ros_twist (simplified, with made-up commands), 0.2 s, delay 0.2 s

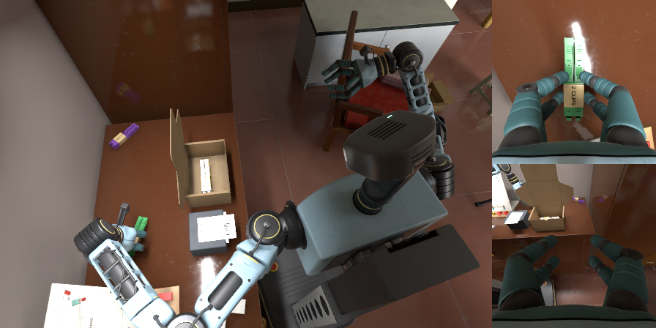R 443 -110 262, 22 89 -41, 97 -25 -2, 46, tips 19 -31 131, 19 31 131, -19 31 131, -19 -31 131. L 239 590 47, 25 -11 -96, -50 -86 -3, 13, tips 19 15 129, 19 -15 130, -19 -21 131, -19 21 131. Base. Camera -120 355 944, 48 -16 -86, -32 -95 0

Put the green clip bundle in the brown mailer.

right_twist: {linear: {x: 0.000, y: 0.000, z: 0.000}, angular: {x: 0.00, y: 0.00, z: 0.00}}
right_gripper: {position: 0.047}
right_thumb: {thumb_x: 0.000, thumb_y: 0.000, thumb_z: 0.000}
right_index: {index_x: 0.000, index_y: 0.000, index_z: 0.000}
right_middle: {middle_x: 0.000, middle_y: 0.000, middle_z: 0.000}
right_ring: {ring_x: 0.000, ring_y: 0.000, ring_z: 0.000}
left_twist: {linear: {x: -0.003, y: 0.002, z: 0.017}, angular: {x: 0.00, y: 0.00, z: 0.00}}
left_gripper: {position: 0.000}
left_thumb: {thumb_x: 0.000, thumb_y: 0.000, thumb_z: 0.000}
left_index: {index_x: 0.000, index_y: 0.000, index_z: 0.000}
left_middle: {middle_x: 0.000, middle_y: 0.000, middle_z: 0.000}
left_ring: {ring_x: 0.000, ring_y: 0.000, ring_z: 0.000}
cmd_vel: {linear: {x: 0.000, y: 0.000}, angular: {z: 0.00}}
